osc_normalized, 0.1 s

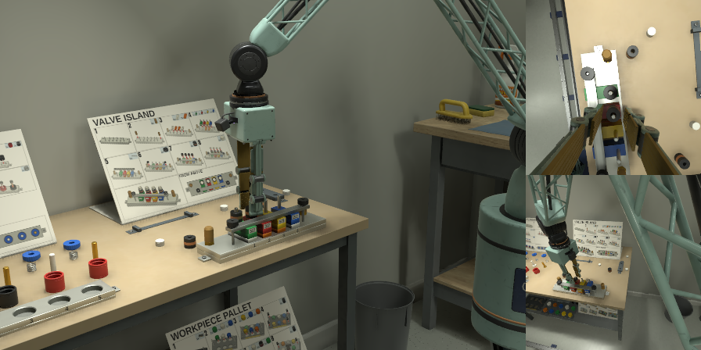R 268 -698 98, 0 -1 -100, -78 -63 0, 45. Base. Camera 1758 -305 621, -93 -23 -28, -23 97 -2

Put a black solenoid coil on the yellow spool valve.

[0.024, -0.046, 0.061, 0.001, 0.000, -0.041, 0.49, 0.000, 0.000, 0.000]
